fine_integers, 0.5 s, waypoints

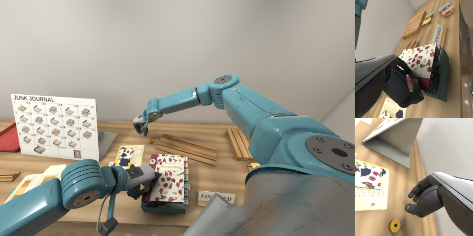R 612 -242 50, 0 0 -100, 97 25 0, 16, tips 15 31 124, 21 62 126, 4 63 125. L 330 -100 100, 0 0 -100, -1 100 0, 9, tips 17 -30 107, 19 -62 107, 6 -45 64. Base. Head -43 40. Camera 137 -58 557, 56 -52 -64, -68 -73 0
61236,-24237,5019,19199,24848,-1,1639,1482,3105,12401,2135,6232,12575,399,6256,12501,33008,-10019,10040,152,-31384,14,860,1737,-2969,10689,1863,-6162,10696,622,-4496,6412,0,0,0,-7499,7006

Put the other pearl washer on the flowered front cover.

57030,-25839,5107,19201,24841,17,1633,1480,3083,12404,2133,6237,12573,401,6261,12498,32995,-10029,10057,152,-31387,12,1404,1658,-2650,10628,1858,-6549,10708,621,-4498,6402,6,-2,4,-7486,7006
